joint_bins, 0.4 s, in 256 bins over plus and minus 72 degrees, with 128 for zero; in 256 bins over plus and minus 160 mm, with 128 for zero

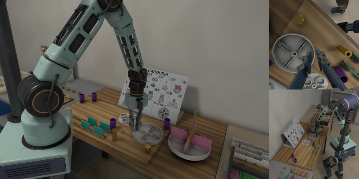R joints -24 33 5 121 -7 26 115, 389 196 85, 0 0 -100, -98 -17 0, 17. Torso joints 368. Base. Camera 159 -562 639, 25 88 -40, 97 -26 5

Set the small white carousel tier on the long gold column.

126 139 125 126 127 118 128 31 128 128 128 128
